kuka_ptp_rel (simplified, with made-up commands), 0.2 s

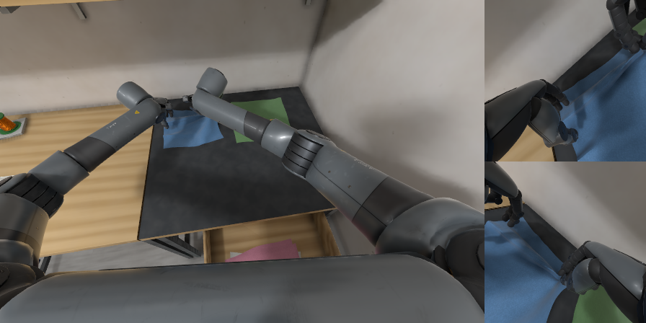R joints 62 2 -54 49 25 -60 48, 711 95 861, -1 0 -100, 98 18 -1, 0, tips 15 46 121, 24 56 125, 6 60 122, -14 43 56. L joints 39 49 -46 82 39 -54 42, 698 282 837, 0 0 -100, -100 -1 0, 50, tips 17 -14 123, 27 -80 125, 6 -80 124, -13 -40 67. Torso joints 648. Base. Head -3 57. Camera 120 -3 1389, 54 -3 -84, -5 -100 0

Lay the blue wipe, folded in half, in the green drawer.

L: PTP_REL {A1 -0.37, A2 -0.06, A3 -0.06, A4 0.38, A5 -0.49, A6 0.02, A7 0.44}
L: GRIP(49.7)
